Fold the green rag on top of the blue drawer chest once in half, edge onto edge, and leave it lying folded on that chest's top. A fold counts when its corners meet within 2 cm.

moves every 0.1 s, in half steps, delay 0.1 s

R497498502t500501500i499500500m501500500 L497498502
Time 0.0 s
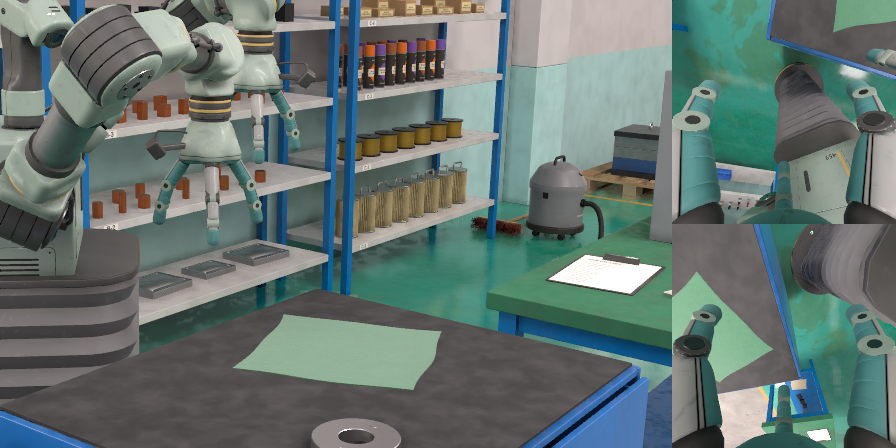C513 R457593639500600500483500599142t500418647i571541647m429541647e434527573 L469573690500600500517500401142t500582647i571459647m429459647e438523753

R511504482500484500500t500509500i492496500m508496500
R535512452501460502500t500512500i490494500m510494500
R556520424501434502500t500511500i491494500m509494500
R567524409502412503500t500507499i491495499m509495499
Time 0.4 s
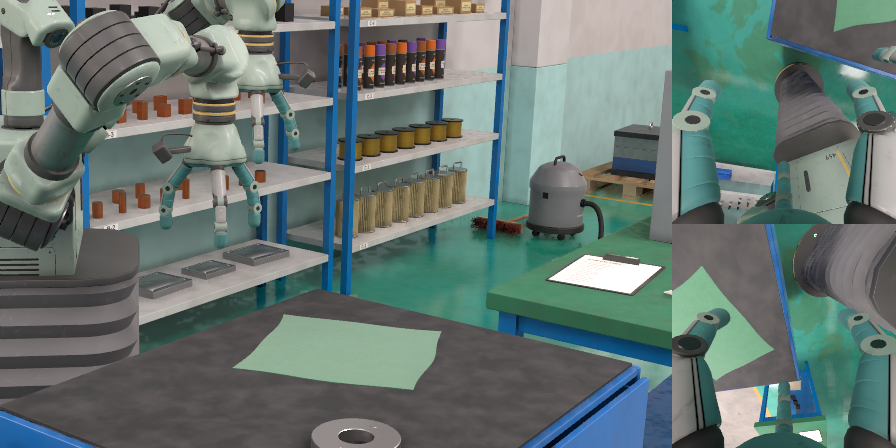C513 R461594634499600501468499595124t500430647i561535647m439535647e434531569 L468573690500600500517500401142t500582647i571459647m429459647e438523752

R567524409501400502500t500506500i491495500m509495500e497554452
R560524416500394503500t500505500i491495500m509495500e500548463
R554522425500392503500t500506500i490494500m510494500
R549520435500390503500t500507500i490494500m510494500
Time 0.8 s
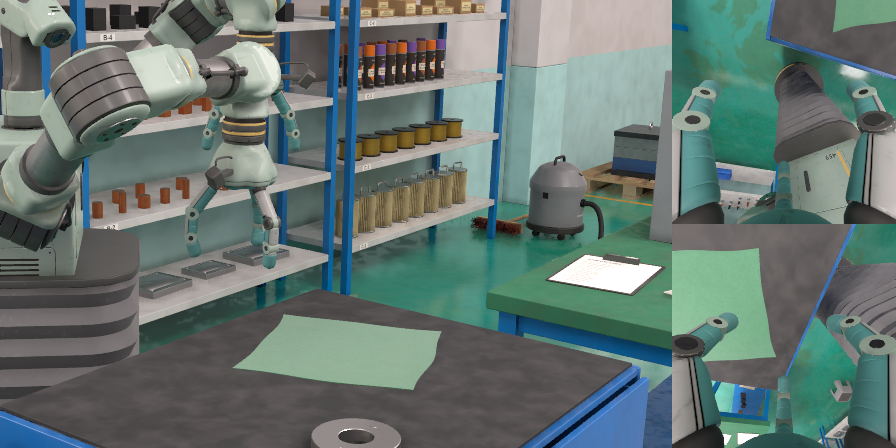C513 R471599620497600501424497565102t500437647i550529647m450529647e433539562 L469573689500600500517500401142t500582647i571459647m429459647e438523753

R545518440501390502500t500508500i490494500m510494500
R542518442501388502500t500508500i490494500m510494500
R539518444502388503500t500508500i496498500m504498500e505514494
R538518447502388503500t500508500i496498500m504498500e509512496
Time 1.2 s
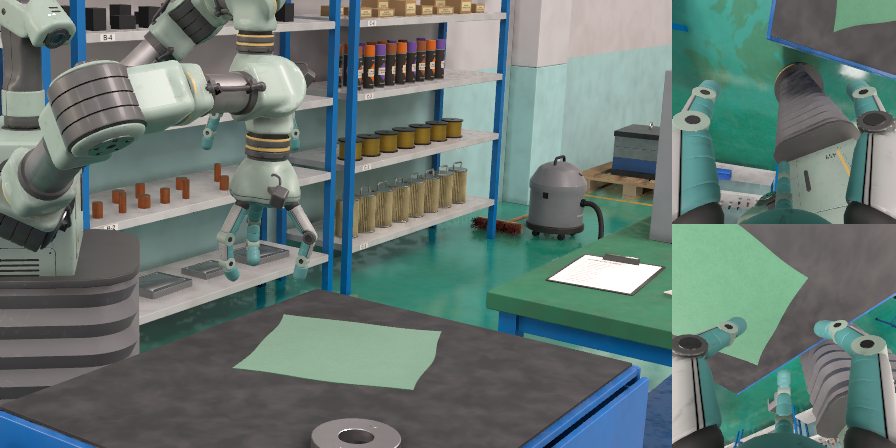C513 R478601612495600500402495519080t500446647i539523647m461523647e433541560 L469573690500600500517500401142t500582647i571459647m429459647e438523753

R535516452502390503500t500509500e512510499
R534516455501390502500t500503500i494496499m506496499e511506502
R531516458501390502500t500511498i483490496m517490496e510504503
R529516459501390502500t500503499i497498499m503498499e511504505
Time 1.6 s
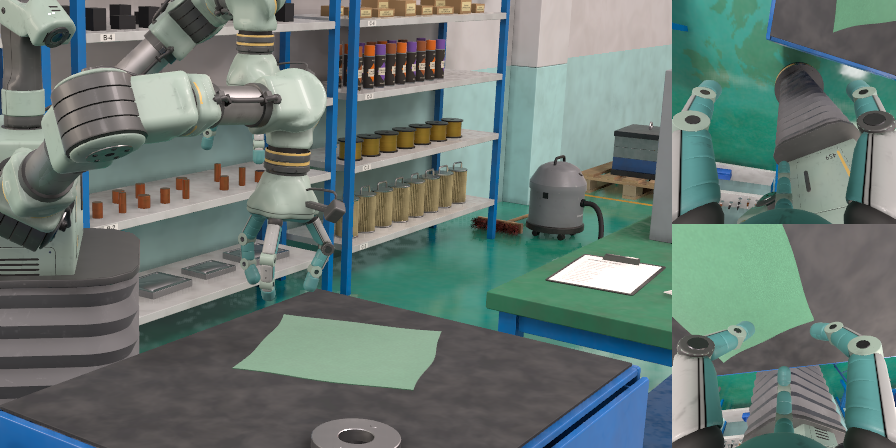C513 R484605604493600498408493461068t500455647i534520646m466520646e433543559 L469573689500600500517500401142t500582647i571459647m429459647e438523753

R529514459502390503500t500502500i505503501m495503501e511504505
R528514460501390504500e511504505
R528516460502390503500
R527516463501390502500
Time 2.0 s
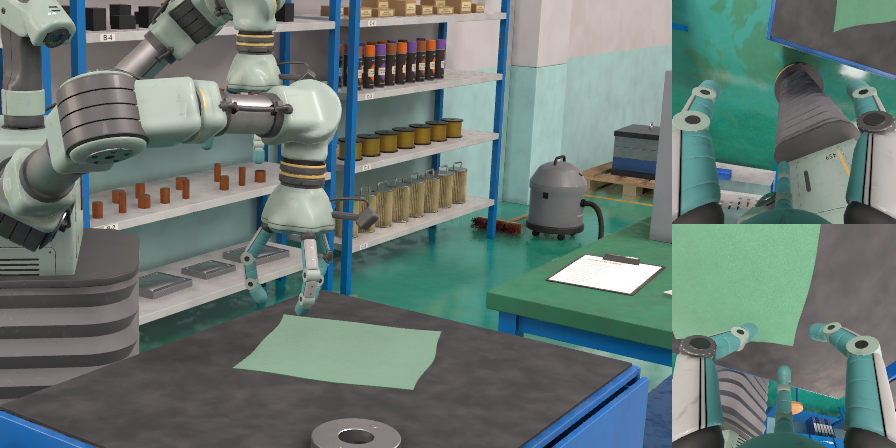C513 R489607597493600496446493416066t500458646i535520647m465520647e434544560 L469573690500600500517500401142t500582647i571459647m429459647e438523753

R526516464502390503500
R524516465501388502500
R524518465501390504500
R524520465502390503500e510512500
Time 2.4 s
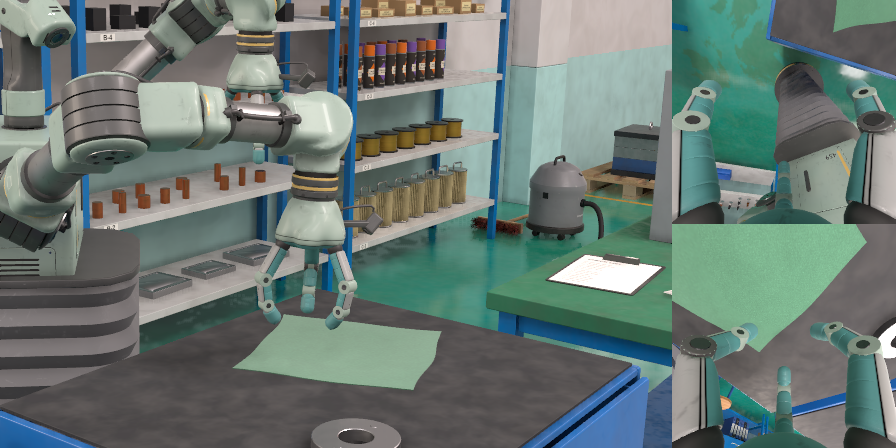C513 R493610591495600493502494400068t500458646i536521647m464521647e435544560 L469573690500600500517500401142t500582647i571459647m429459647e438523753

R526522464502390503500e512516499
R526526464502390503500e511520495
R520522470501410502500e510516497
R511512482500442500500
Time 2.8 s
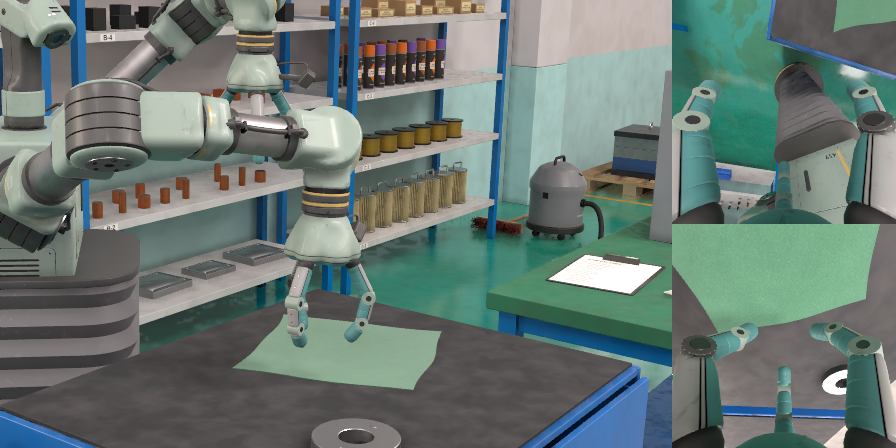C513 R498615584497600493562496422068t500458646i536521647m464521647e436546559 L469573690500600500517500401142t500582647i571459647m429459647e438523753

hold
hold
hold
hold
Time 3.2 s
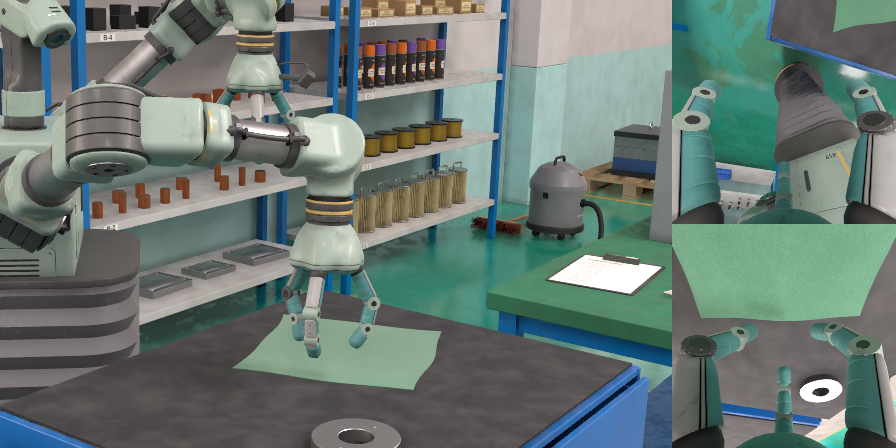C513 R499616583498600492571496430068t500458646i536521647m464521647e436547559 L469573690500600500517500401142t500582647i571459647m429459647e438523753

hold
hold
R497496502
R495494504
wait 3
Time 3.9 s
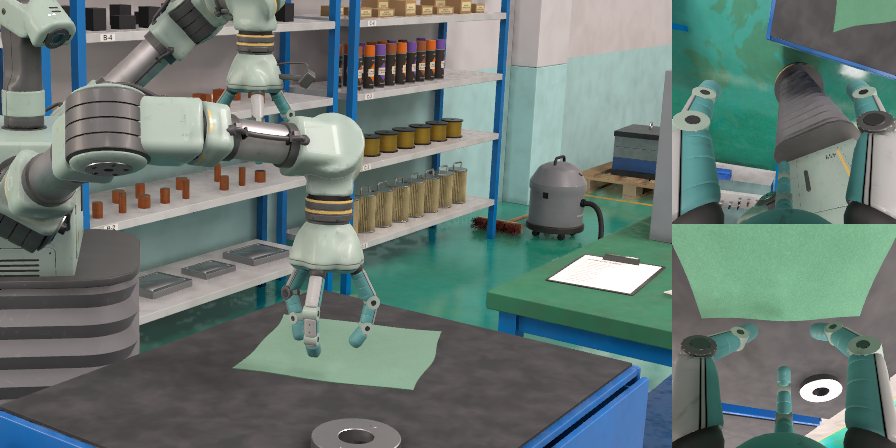C513 R499616583498600492571496430068t500458646i536521647m464521647e436547559 L469573690500600500517500401142t500582647i571459647m429459647e438523753

hold
R496528498498498501500
R494556495500498503500
R494568495
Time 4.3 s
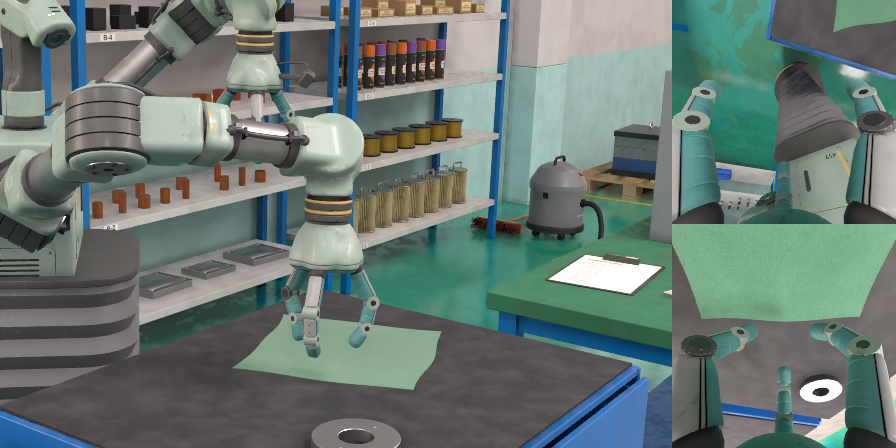C513 R499617583498600492571496430068t500458646i536521647m464521647e436547559 L469573690500600500517500401142t500582647i571459647m429459647e438523753

R495556496
R496538498
R496524501
hold
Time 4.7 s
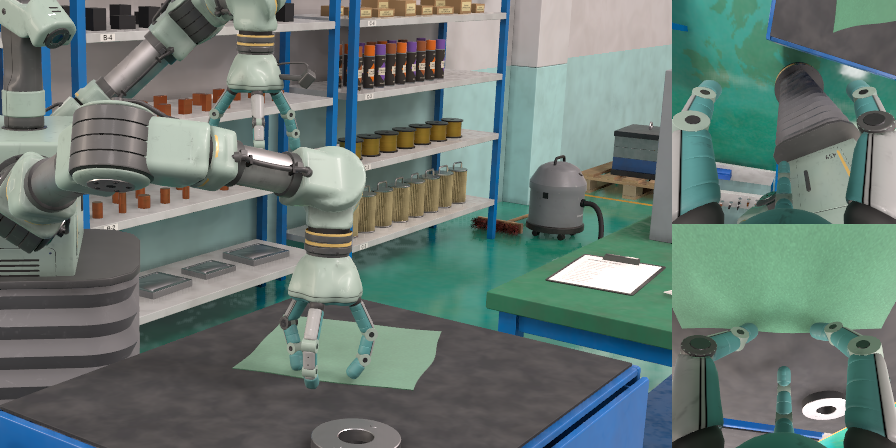C513 R499626582497600492572497430068t500458646i536521647m464521647e437551558 L469573689500600500517500401142t500582647i571459647m429459647e438523753

R497504502
hold
hold
hold
Rt500515500i491494500m510494500
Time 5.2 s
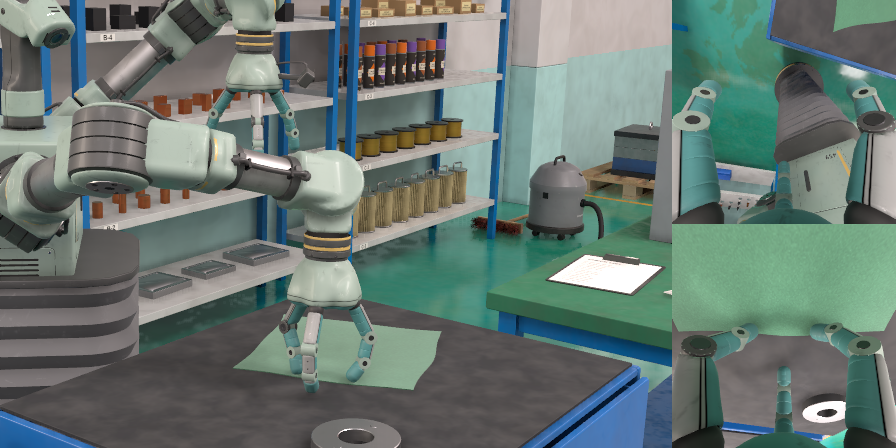C513 R499627583498600492572496430067t500459646i535521646m464521647e438552557 L468573690500600500517500401142t500582647i571459647m429459647e438523753

hold
R496502501i491494500m510494500
Ri493495500m507496500
hold
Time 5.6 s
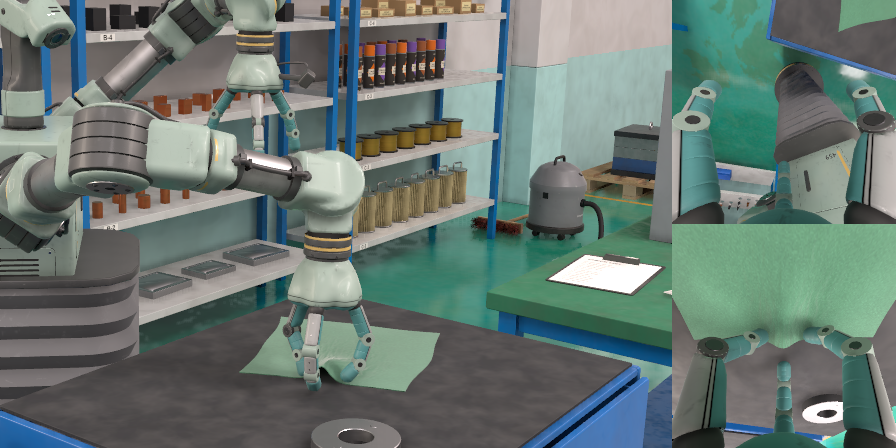C513 R499627583498600493572496430045t500473646i527517646m473516647e438552557 L469573690500600500517500401142t500582647i571459647m429459647e438523753

hold
hold
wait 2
R496498498515500497500
R496494501527500493500
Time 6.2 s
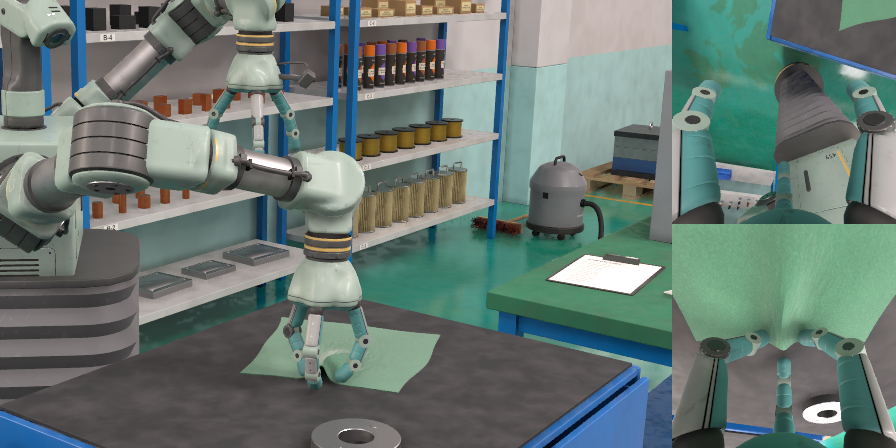C513 R499627583497600492572497430037t500474646i523514646m477513647e438552557 L469573690500600500517500401142t500582647i571459647m429459647e438523753

R499494513529500492500
R503494528
R507494540
R507494547506500498500e525500514
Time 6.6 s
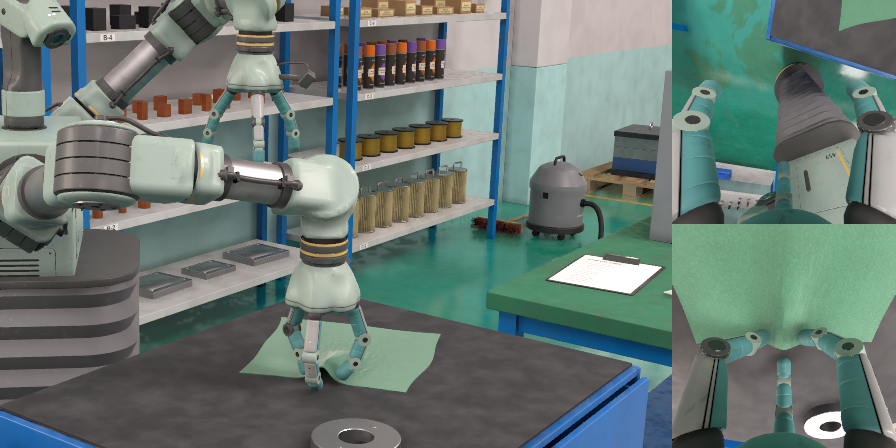C513 R499627584501600505572503430037t500474646i523513646m477513647e434556553 L469573689500600500517500401142t500582647i571459647m429459647e438523753

R508492541516500495500e509516499
R504490529530500493500e487536479
R501488514540500490500
R496488505546500489500
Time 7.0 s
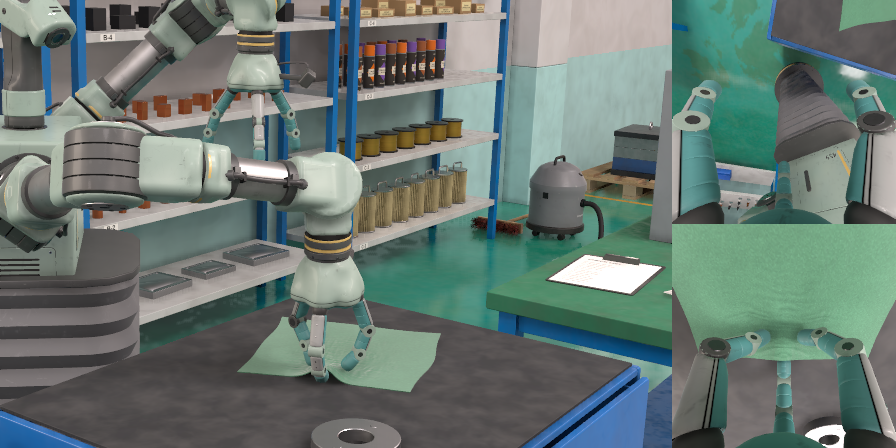C513 R501627591503599512572506431037t500474646i523513646m477513647e435557554 L469573690500600500517500401142t500582647i571459647m429459647e438523753

R496488501548500487500
R497488500547500486500
R497488500545500487500
R496490498542500489500
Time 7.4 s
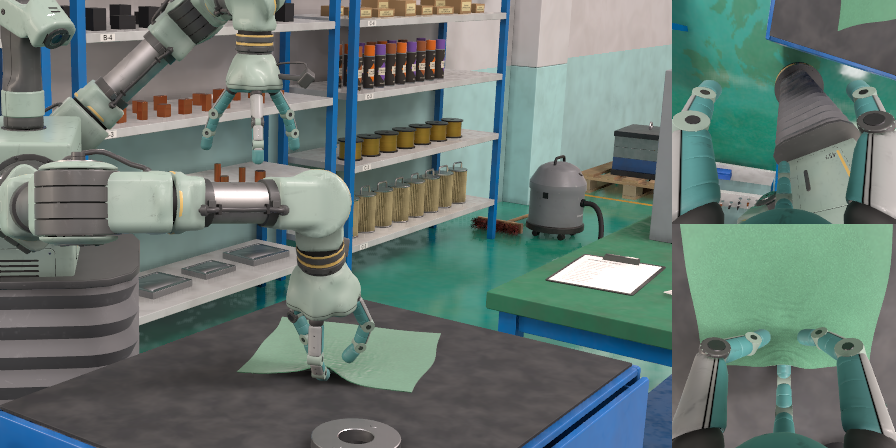C513 R501625592508593536572519434037t500474646i523513646m477513647e429567547 L468573689500600500517500401142t500582647i571459647m429459647e438523753

R496492498530500493500
hold
hold
R496498501502502499500
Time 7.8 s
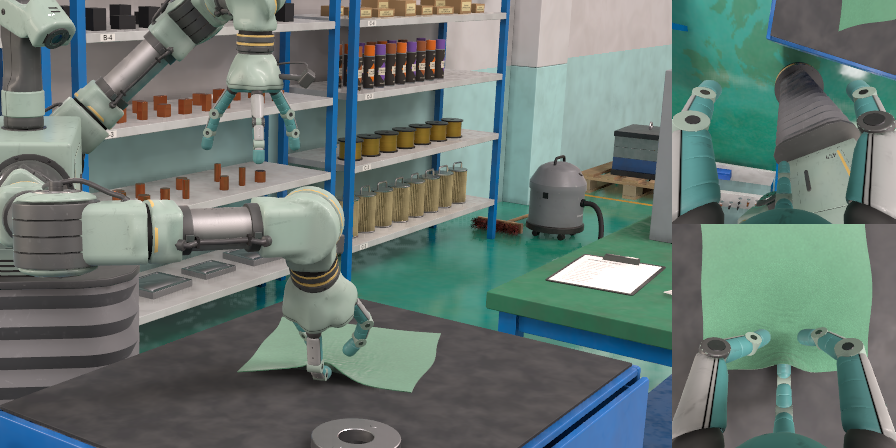C513 R501624592513584552574527438037t500474646i523513646m477513647e424574544 L469573690500600500517500401142t500582647i571459647m429459647e438523753

hold
hold
hold
R499496508
